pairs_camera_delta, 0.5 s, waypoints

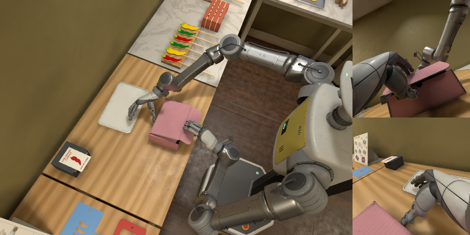R -171 7 1222, -12 94 32, -99 -11 -6, 103, tips 9 -7 134, 25 112 135, 7 112 136, -11 113 131. L 70 52 1184, -75 -27 60, 38 57 73, 54, tips 13 -15 134, 25 -86 135, 7 -85 135, -12 -86 131. Base. Camera 1145, 11 -48 -87

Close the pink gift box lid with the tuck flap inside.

R: position x=+1 y=+1 z=+0 grip=+1 thumb thumb_x=-1 thumb_y=-7 thumb_z=-2 index index_x=+0 index_y=+0 index_z=+0 middle middle_x=+0 middle_y=+0 middle_z=+0 ring ring_x=+0 ring_y=+0 ring_z=+0 | L: position x=+0 y=-7 z=-12 rotation rx=-0.4 ry=+0.9 rz=-0.6 grip=+2 thumb thumb_x=+0 thumb_y=+0 thumb_z=+0 index index_x=+0 index_y=+0 index_z=+0 middle middle_x=+0 middle_y=-4 middle_z=+1 | base forward=+0 left=+0 turn_left=+0.0
